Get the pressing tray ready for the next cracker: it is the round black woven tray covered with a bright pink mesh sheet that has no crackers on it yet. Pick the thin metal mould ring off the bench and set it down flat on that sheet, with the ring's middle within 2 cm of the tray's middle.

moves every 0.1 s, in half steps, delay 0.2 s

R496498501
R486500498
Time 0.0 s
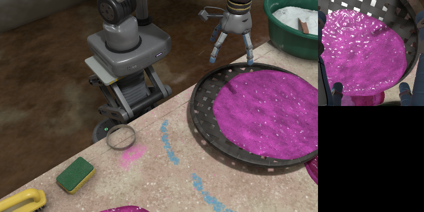C548 R549623415500600500580500559126t500427623i572500623m500572623r428500623e493563454

R469504491500500498500
R446510483
R427516475500500498500
R414520469
R408522468498500498500
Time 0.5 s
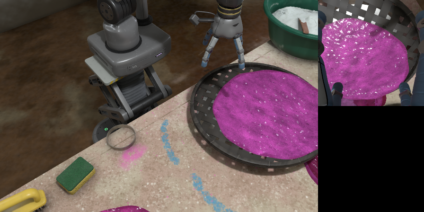C548 R539626411501600500580499559126t500427623i572500623m500572623r428500623e486559455

R404524467
R404526467
R404528467500500500500
R406528468500500498500
R404528467
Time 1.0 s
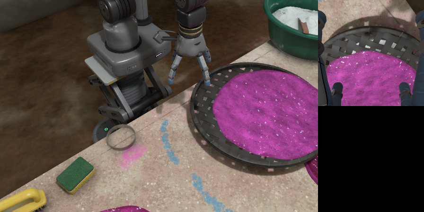C548 R514633402503600499580498560126t500427623i572500623m500572623r428500623e475555455

R406530468
R406532468498500500500
R408534466
R410536468500500498500
R412540469
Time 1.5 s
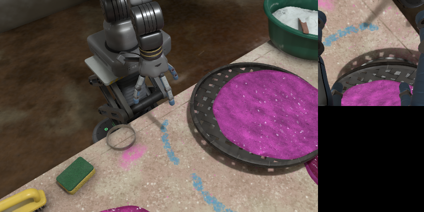C548 R489642392505600499580497560126t500427623i572500623m500572623r428500623e467555451

R412544469
R414548469498500500500
R425550473
R439552477
R458548485
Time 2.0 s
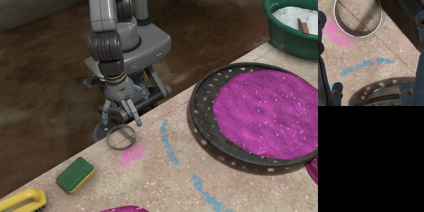C548 R466655384506600500580495560126t500427623i572500623m500572623r428500623e460560441

R475540492
R489530496
R496518499
R498508500
hold
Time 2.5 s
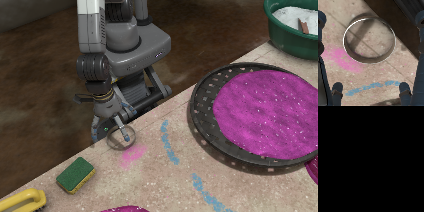C548 R460666381506600499580496560126t500427623i572500623m500572623r428500623e457565434

hold
R500498502
R500498502500500498500
R500502502t500505500i495500500m500495500r505500500
R504518499
R509534497t500504500i496500500m500496500r504500500
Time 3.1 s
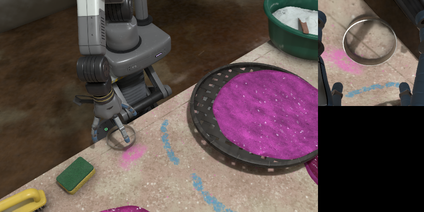C548 R460666381506600499580495560126t500429623i571500623m500571623r429500623e457565434

R509538497t500503500i496500500m500496500r504500500
R508534499t500503500i496500500m500496500r504500500
R506530499t500503500i496500500m500496500r504500500
R502526500t500503500i496500500m500496500r504500500
R500520500t500503500i497500500m500497500r503500500
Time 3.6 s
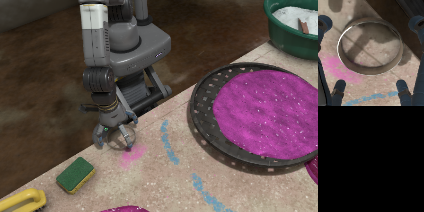C548 R462676380506600500580495560115t500435623i563500624m500563624r437500624e458570428

R500512500t500503500i497500500m500497500r503500500
R500506502t500503500i496500500m500496500r504500500
R500502502t500503500
Rt500503500i496500500m500496500r504500500
Rt500503500i496500500m500496500r504500500
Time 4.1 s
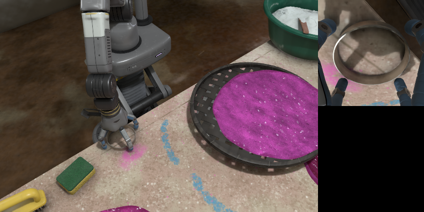C548 R462680380507600499580495560104t500440624i558500624m500558624r442500624e458572427

R498498502t500503500
Rt500503500i496500500m500496500r504500500
Rt500498500i496500500m500496500r504500500
Ri496500500m500496500
Rt500501500i498500500m500498500r502500500
Rt500507500i492500500m500492500r508500500
Rt500512500i485500500m500485500r515500500
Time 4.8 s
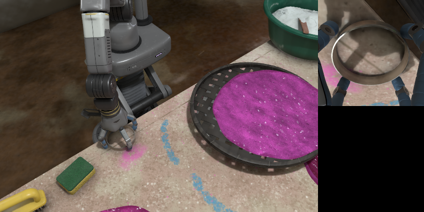C548 R462680380507600499580495560098t500442624i554500623m500553623r446500623e458572427

Rt500512500i481500499m500482499r519500499
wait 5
R498496502
hold
hold
R500496502
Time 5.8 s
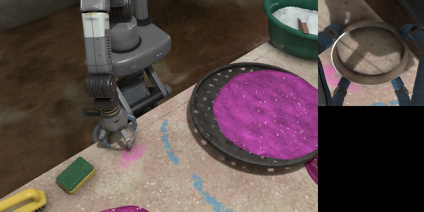C548 R462680380506600499580495560091t500447624i552500623m500551623r448500623e458572427

R502482502
R506466503
R519450505
R535438506
R561432510498500500500
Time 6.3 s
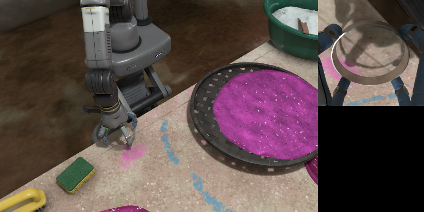C548 R464673380507600499580495560091t500447624i552500623m500551623r448500623e459568430

R581436514
R593446516
R599456515
R603466516500500498500
R605472516
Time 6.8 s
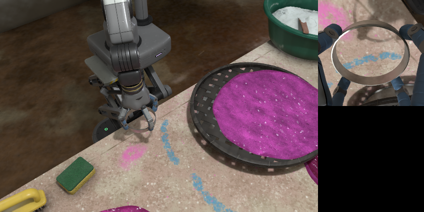C548 R486658384506600498580496560091t500447624i552500623m500551623r448500623e468562439

R604478518
R604482518
R605486516
R605490516498500498500
R607492516
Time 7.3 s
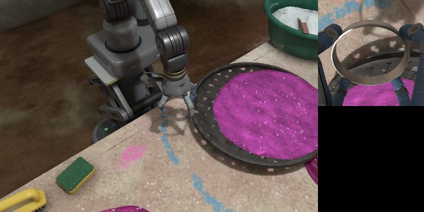C548 R516653388507600498580496560091t500447624i552500623m500551623r448500623e480564441

R607496516
R607500516
R607504516
R605508516
R603512516
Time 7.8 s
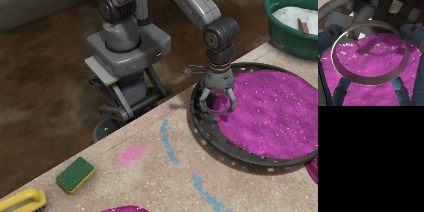C548 R545653393507600498580496559091t500447624i552500623m500551623r448500623e495573440

R593518514
R581522510
R562526507
R544530505
R524526504
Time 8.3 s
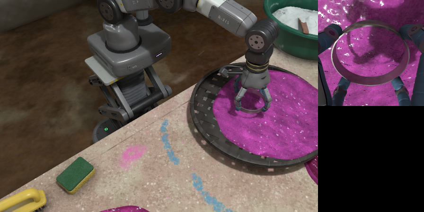C548 R569659397507600498580496559091t500447624i552500623m500551623r448500623e510595439

R510522502498500498500
R502516500i482501499r518501499
R498510500i482501499r518501499
R498504500i482501499r518501499
Ri482501499r518501499
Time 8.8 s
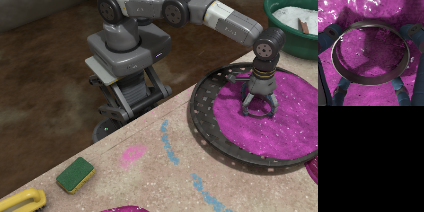C548 R573665397508600497580495559091t500447624i552500623m500551623r448500623e513602438

Ri482501499r518501499
Ri482501499m500483499r518501499
Rt500508500i487501500m500487500r514501500
Rt500503500i495500500m500496500r505500500
R498496500t500499500i501500500m500501500r499500500
Rt500497500i503500500m500503500r497500500
Rt500495500i505500500m500505500r495500500
R496494501t500484500i517500500m500517500r483500500
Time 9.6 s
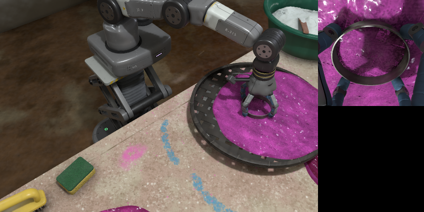C548 R573665397508600497580495559095t500445623i554500623m500553623r446500623e513603438

R496492501t500483500i518500500m500518500r483500500
R496484501t500488499
R496472501
R493452503
R489434506t500501500i499500500
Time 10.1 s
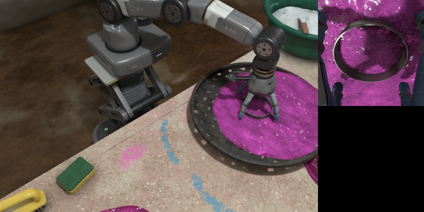C548 R573662397508600497580495559126t500427623i573500623m500573623r427500623e512600439

R479418515t500501500
R470410519
R468418523
R468434521
R472450520
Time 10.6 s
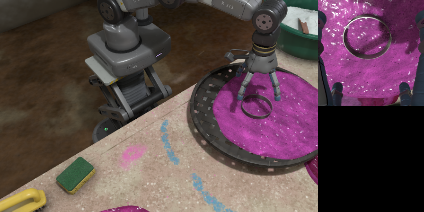C548 R568642401508600497580495559126t500428623i572500623m500573623r427500623e507584442

R477464514
R484476509
R489484506
hold
R496496501
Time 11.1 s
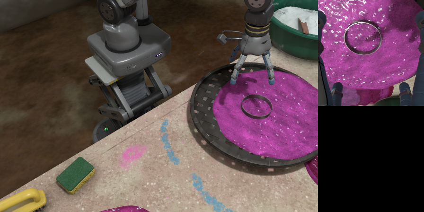C548 R563633404508600497580495559126t500428623i572500623m500573623r427500623e503576446

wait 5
R496496499
hold
R496498501
hold
hold
hold
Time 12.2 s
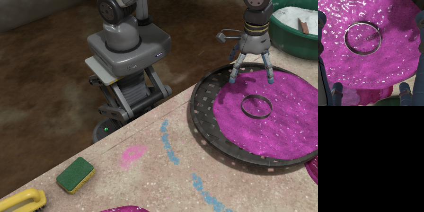C548 R563633404508600497580495559126t500428623i572500623m500573623r427500623e502575446

hold
hold
hold
hold
hold
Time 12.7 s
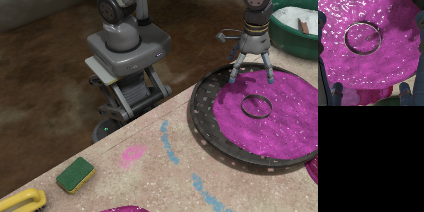C548 R563633404508600497580495559126t500428623i572500623m500573623r427500623e502575446

hold
hold
hold
hold
hold
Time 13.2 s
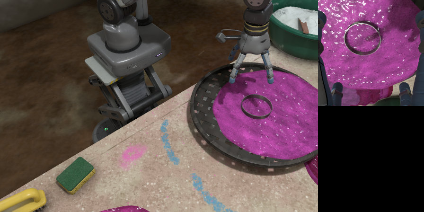C548 R563633404508600497580495559126t500428623i572500623m500573623r427500623e502575446

done
